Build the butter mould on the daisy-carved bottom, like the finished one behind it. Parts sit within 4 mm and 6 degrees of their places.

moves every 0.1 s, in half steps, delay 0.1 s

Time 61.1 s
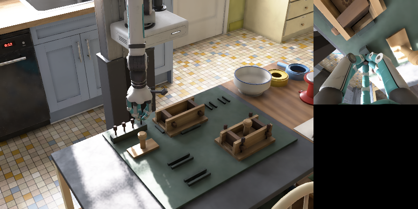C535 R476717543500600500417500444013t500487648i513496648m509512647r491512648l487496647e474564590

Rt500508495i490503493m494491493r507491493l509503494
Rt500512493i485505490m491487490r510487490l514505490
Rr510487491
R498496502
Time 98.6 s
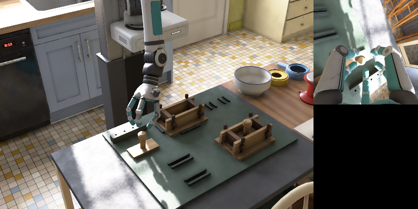C535 R478704512478579442420519557050t500467647i532490646m519526647r480527646l469490647e484563592

R500498502500500500500
R500498502
hold
hold
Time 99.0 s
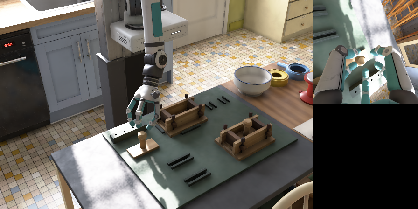C535 R478705513478579442420519557050t500467647i532490646m519526647r480527646l469490647e484563592

R500500500
R500512500
R500528500500502500500t500502500i499501500m498498500r501499500l502501500
R500538500t500505500i496502500m496496500r503497500l505502500
R500540500m496495500
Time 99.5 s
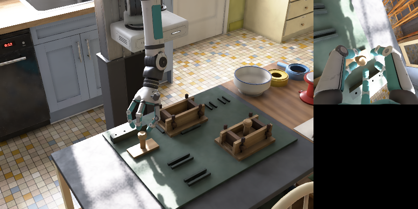C535 R478709512477579443421519558048t500468647i531490646m519526647r481526646l470490647e485567587

R500532502t500505500i495501500m497495500r502497500l505502500
R499522504t500505500i495501500m497495500r502496500l505502500
R500510502t500505500i495501500m497495500r502496500l505502500
Rt500505500i495502500m499499499r502496500l506502499
